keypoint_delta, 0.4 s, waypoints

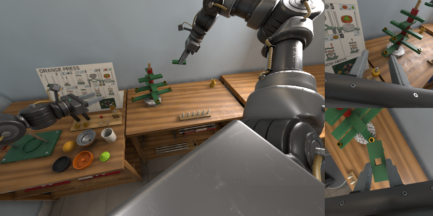R 110 300 614, -40 92 6, 14 0 99, 29. L -334 377 395, 49 31 81, 86 0 -52, 43. Camera 591, 0 76 65, 100 0 0

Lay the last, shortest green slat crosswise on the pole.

R356472471524499465483500438 L500500500499500500499500500
